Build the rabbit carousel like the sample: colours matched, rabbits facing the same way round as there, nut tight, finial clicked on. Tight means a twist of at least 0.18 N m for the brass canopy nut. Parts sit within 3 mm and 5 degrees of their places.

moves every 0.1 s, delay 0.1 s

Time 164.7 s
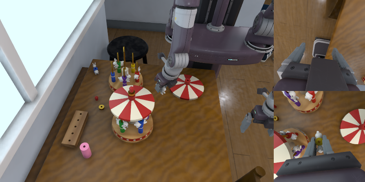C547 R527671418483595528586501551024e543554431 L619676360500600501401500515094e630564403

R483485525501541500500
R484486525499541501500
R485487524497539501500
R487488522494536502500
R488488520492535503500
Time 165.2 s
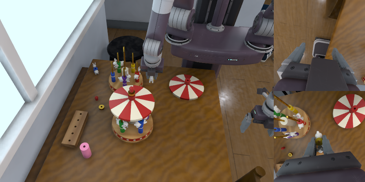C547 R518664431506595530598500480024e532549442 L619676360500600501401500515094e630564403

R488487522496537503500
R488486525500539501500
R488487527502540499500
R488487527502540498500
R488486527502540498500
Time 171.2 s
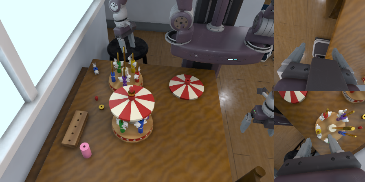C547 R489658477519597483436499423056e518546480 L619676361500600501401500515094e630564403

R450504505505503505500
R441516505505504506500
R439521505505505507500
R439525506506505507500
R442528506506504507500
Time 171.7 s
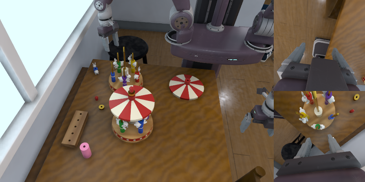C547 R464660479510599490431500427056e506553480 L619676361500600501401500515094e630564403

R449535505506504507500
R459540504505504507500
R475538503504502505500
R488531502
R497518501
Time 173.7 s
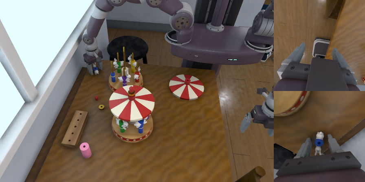C547 R439701481499600500426499432056e481588479 L619676360500600501401500515094e630564403

R500499501500500500460
R501500500500499500490
R501499500500500500490
R501499500500500500490
hold
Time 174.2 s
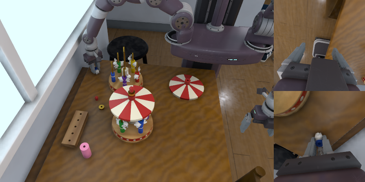C547 R439701481499600500426499433024e481588479 L619676361500600501401500515094e630564403

hold
R502484500500495501500
R503470498500488501500
R506464496500476500500
R509468494500467499500
R510472493500462499500
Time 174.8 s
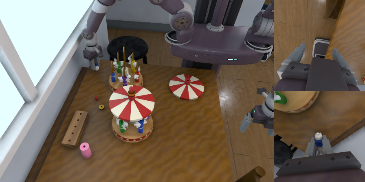C547 R440692480498600500440499420024e484580478 L619676361500600501401500515094e630564403

R511474492500460499500
R512476490500460500500
R513476489500460500500
R514477489500460499500
R515478489500460499500
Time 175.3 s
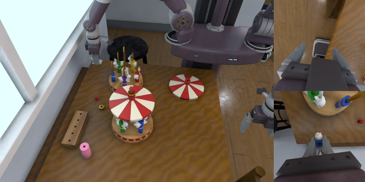C547 R446678475499600500507500400024e491568475 L619676361500600501401500515094e630564403

R515479488500460500500
R516480487500460500500
R516480487500461500500
R516480487500461500500
R516480487500460499500
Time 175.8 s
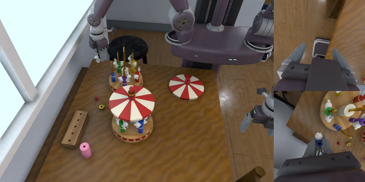C547 R454668468499600500572501431024e500558471 L619676360500600501401500515094e630564403

R517481487500460499500
R517481487500460500500
R517481486500461500500
R518482485500464500500
R518487485500468499500
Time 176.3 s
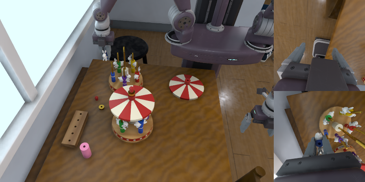C547 R462658461499600500600501496024e510550468 L619676360500600501401500515094e630564403

R515499488500478499500
R511509492500488500500
R506509497
R502503500499499500500
R501499501
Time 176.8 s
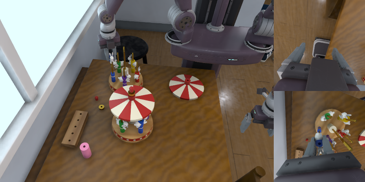C547 R468658455499600501595501531024e513549465 L619676360500600501401500515094e630564403

hold
hold
hold
R501500501
R501502501
R501504501
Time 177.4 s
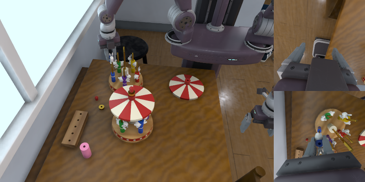C547 R468658455499600500595501531024e513549465 L619676360500600501401500515094e630564403

R501504501
R501504501
R501503501
R501503501
R501503501
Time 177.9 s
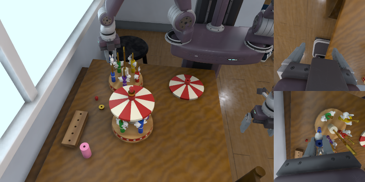C547 R468661455499600500595501531024e512550465 L619676360500600501401500515094e630564403

R501503501
hold
hold
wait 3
R502498501
hold
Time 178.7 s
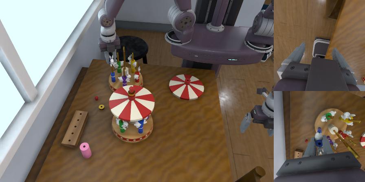C547 R468662455499600500595501531024e511551465 L619676360500600501401500515094e630564403

hold
hold
R501510501
R501521501
R500529501
R500530501
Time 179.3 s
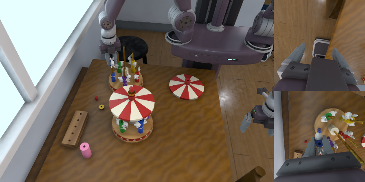C547 R468666455500600500595500531024e508553464 L619676360500600501401500515094e630564403

R501527501500499501500
R501520501
R501510501
R502503501
hold
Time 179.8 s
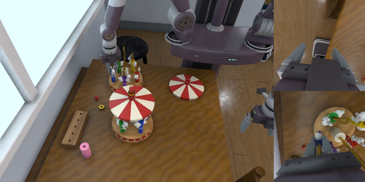C547 R468679455499600500595501532024e501561463 L619676360500600501401500515094e630564403

hold
hold
R500499501500500500513
hold
hold
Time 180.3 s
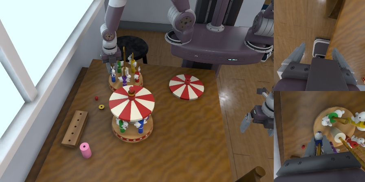C547 R468679455499600500595501532025e501561463 L619676360500600501401500515094e630564403

hold
R502493500
R501478500
R501463500
R501450499
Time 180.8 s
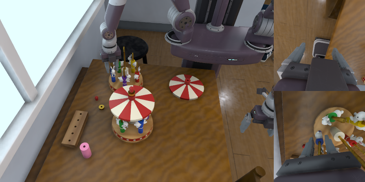C547 R468676455499600500595501532037e503558463 L619676360500600501401500515094e630564403

R499447492499503500500
R496458480499511499500
R493474471500520499500
R493489470500530499500
R495497475500537499500
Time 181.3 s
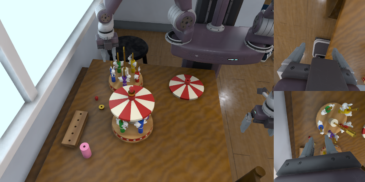C547 R466654448499600500599501517037e514548462 L619676361500600501401500515094e630564403

R496500479500540500500
R497500480499540501519
R497501481499539500500
R497502481499540500500
R496503480500540500500
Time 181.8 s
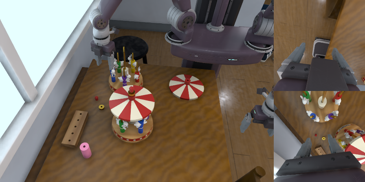C547 R464654436499600500586500450056e511551456 L619676361500600501401500515094e630564403

R496503480500540500500
R497504481499540500500
R497504481499540501500
R497504481500539501500
R497503481500540500500
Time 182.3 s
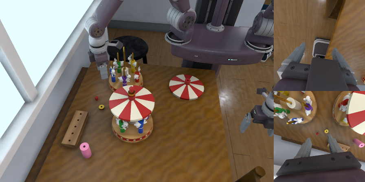C547 R461656425500600500530500405056e508555450 L619676360500600501401500515094e630564403

R496503481499540500500
R496504481499540500500
R497504481500540501500
R497504481500540501500
R497503480499539501500
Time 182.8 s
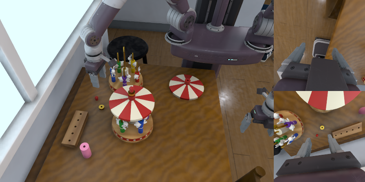C547 R459659414500600500459500409056e505560444 L619676360500600501401500515094e630564403

R496503481499539500500
R497503481499540500500
R497504481499540500500
R497504480498539500500
R496504478494536499500
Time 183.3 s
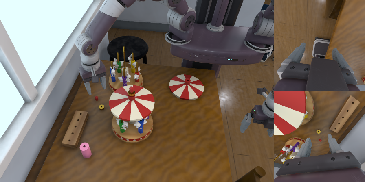C547 R457661404500600499409500459056e503565438 L619676360500600501401500515094e630564403

R495504474488531499500
R494505468483523500500
R494506463479512500500
R493506459477504501500
R492506458476501502500
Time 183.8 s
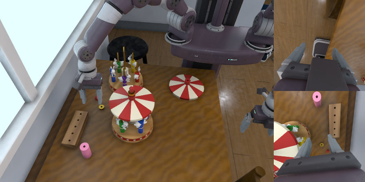C547 R454665388499597477400500506056e500570436 L619676361500600501401500515094e630564403

R492509456476500502500
R492518454480500502500
R493525455485500502500
R495528465491500502500
R498523478
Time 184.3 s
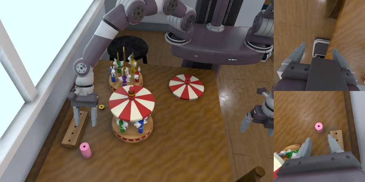C547 R449673364497583445400501507056e495585431 L619676361500600501401500515094e630564403

R500512491
hold
R501498501
hold
R501503498
